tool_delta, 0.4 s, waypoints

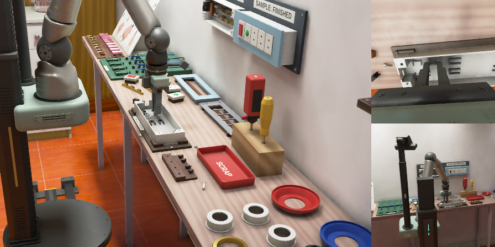R -75 579 1427, 0 100 0, 32 0 -95, 16. Base. Camera 619, 1 40 92, 100 -3 0

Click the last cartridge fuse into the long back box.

R501501463500500500500
